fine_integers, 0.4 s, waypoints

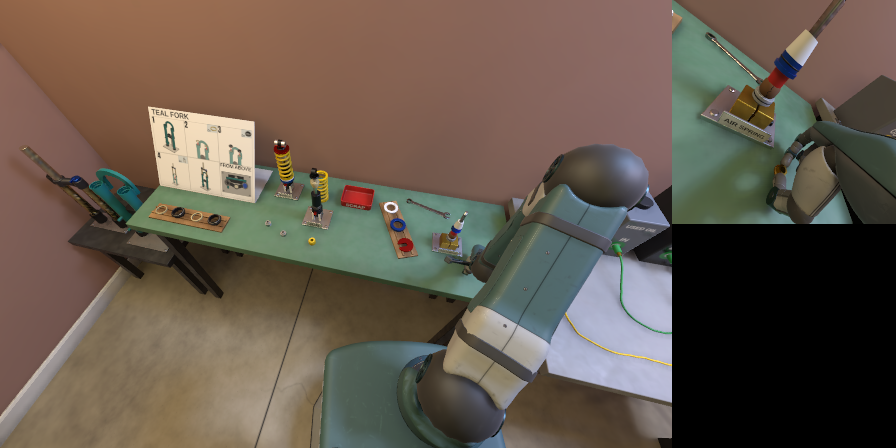R 456 -244 -2, 5 -3 -100, 83 -55 6, 5, tips 18 32 107, 19 59 109, 7 45 63. Base. Camera 14 176 798, 60 3 -80, 4 -100 0
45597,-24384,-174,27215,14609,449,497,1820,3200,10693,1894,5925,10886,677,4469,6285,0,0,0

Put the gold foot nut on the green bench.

45601,-24388,-153,27213,14631,473,1076,1816,2769,10716,1857,6409,10884,679,4478,6287,5,0,0
